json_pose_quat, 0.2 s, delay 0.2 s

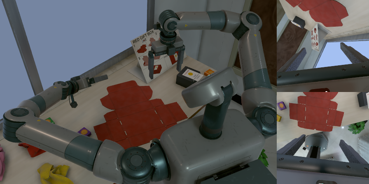R 516 -80 416, 0 0 -100, 0 -100 0, 128. L 769 193 252, 52 -74 -42, 53 67 -53, 128. Base. Camera -373 413 1233, 68 -28 -68, -38 -93 0
{"right": {"position": [0.516, -0.080, 0.416], "rotation": [0.001, 1.000, 0.000, -0.001], "gripper": 0.128}, "left": {"position": [0.769, 0.193, 0.252], "rotation": [0.377, 0.142, 0.831, -0.384], "gripper": 0.128}, "base": [0.000, 0.000, 0.000]}

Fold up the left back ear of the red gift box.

{"right": {"rotation": [0.001, 1.000, 0.000, -0.002]}, "left": {"position": [0.718, 0.175, 0.191], "rotation": [0.350, 0.535, 0.716, -0.282]}}
